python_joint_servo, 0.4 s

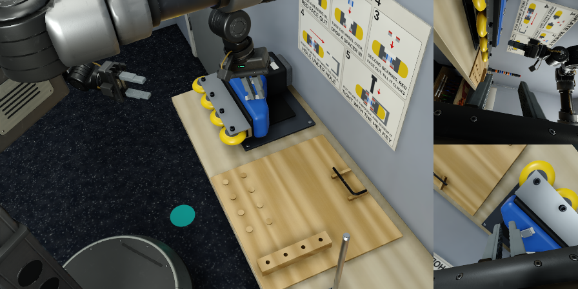R joints 87 37 -119 100 -70 -17 138, 497 -345 897, 7 -22 -97, -28 93 -23, 13. L joints 16 21 -50 83 -34 25 105, 409 -39 882, 13 -99 0, 0 0 100, 46. Torso joints 840. Camera -185 -747 1605, 52 43 -74, 51 -85 -13
right.servo_j([1.520, 0.638, -2.073, 1.749, -1.221, -0.296, 2.404])
right.gripper.move(0.013)
left.servo_j([0.287, 0.373, -0.868, 1.454, -0.599, 0.431, 1.833])
left.gripper.move(0.046)
torso.move(0.840)

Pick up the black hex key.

right.servo_j([1.515, 0.928, -2.145, 1.884, -1.121, -0.551, 1.963])
left.servo_j([0.287, 0.373, -0.868, 1.455, -0.599, 0.430, 1.833])
